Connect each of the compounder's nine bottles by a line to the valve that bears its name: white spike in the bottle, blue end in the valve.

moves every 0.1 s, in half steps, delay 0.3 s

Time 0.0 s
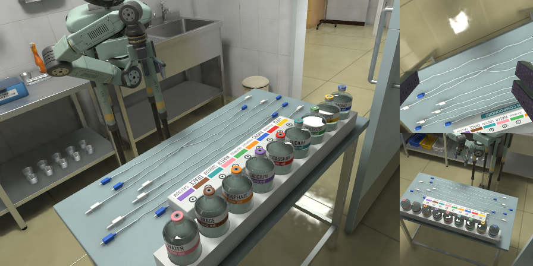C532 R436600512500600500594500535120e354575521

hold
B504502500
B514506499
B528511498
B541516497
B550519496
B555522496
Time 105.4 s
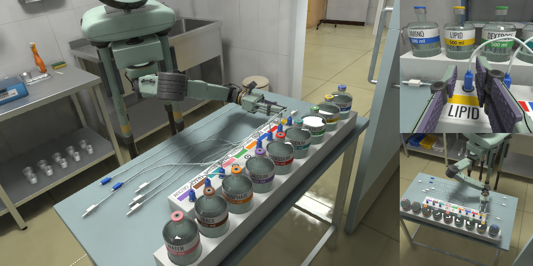C532 R559637504583508444444499417026e459594473

R472456496486464495500e373504477
R467462493485464497500e374498491
R463468491483466498500e370508495
R453474485481466502500e364512507
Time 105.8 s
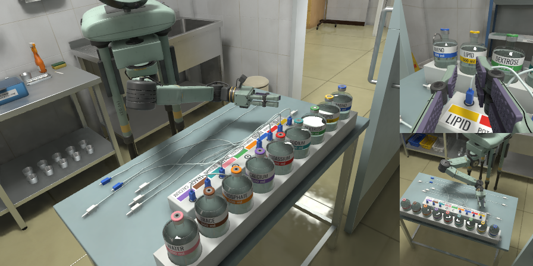C532 R554626504594501467467494406026e434594466

R445482482479468506500e363504519
R437490480476472511500
R430500478475476514500
R424510473476478518500
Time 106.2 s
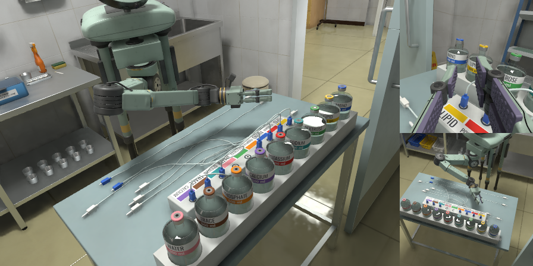C532 R546621502599499488488483402026e414595466

R416516469476480521500
R407520468477484526500
R404524468478488527500
R402526465479490529500
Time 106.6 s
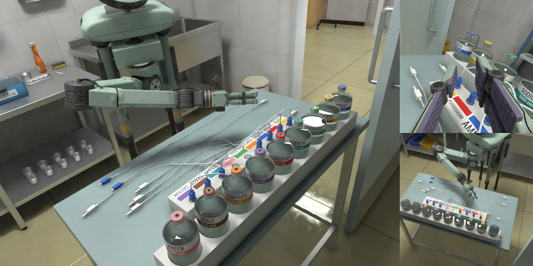C532 R531621497599510504507465407026e387592475

R402528465480492530500
R399530464482494532500
R400528466484496532500
R399528464486496534500
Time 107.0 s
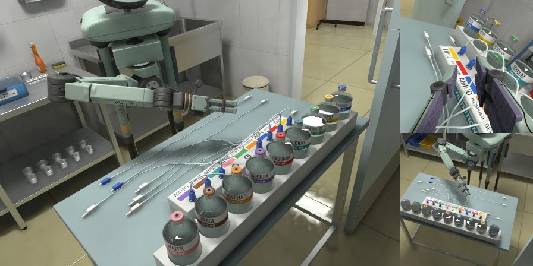C532 R510627490595530509523453414026e366590490

R402526465487498533500
R402526465489498531500e471496558
R399524464488498534500e467520546
R401524463490500533500e475516540
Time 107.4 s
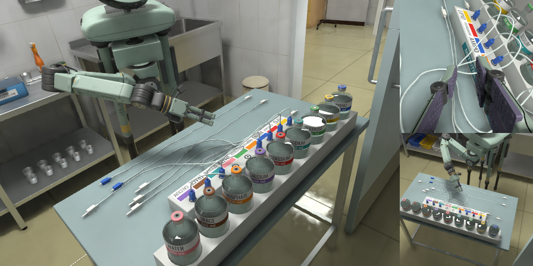C532 R489633483585553507537451421026e354587508

R398522460491502535500e478516534
R399520461491502535500e487502533
R399520461491500535500e491496527
R401518463494500535500e493500518
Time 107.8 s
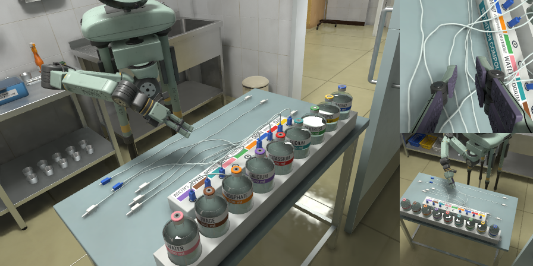C532 R467638475570571502548455425026e347589519

R399516461494502535500
R399516461494502535500e500492513
R399514461497500535500e497508500
R398512460498500537500e500506493
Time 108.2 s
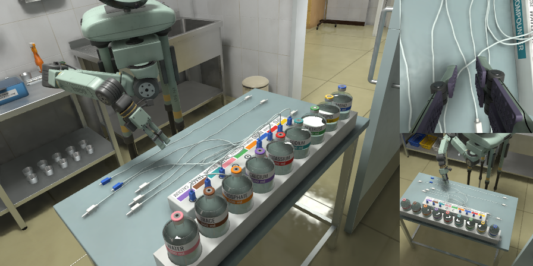C532 R445642467550586497558464427026e344590525

R400512459498500537500e504496492
R400512459498502537500e503498490
R407512461500502536500e507492487
R416512464500500533500e507500480
